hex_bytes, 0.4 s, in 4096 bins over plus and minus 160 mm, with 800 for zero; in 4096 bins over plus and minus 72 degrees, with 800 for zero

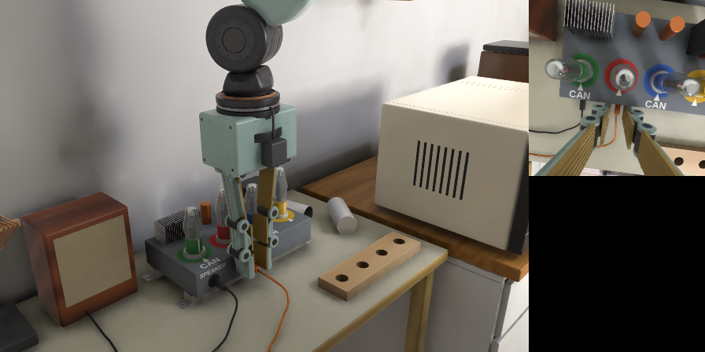R -22 415 676, 1 100 -1, 73 0 69, 24. Base. Camera 469, 0 38 93, 100 1 0

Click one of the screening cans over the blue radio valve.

7D090167B8428167CCDDA800800800
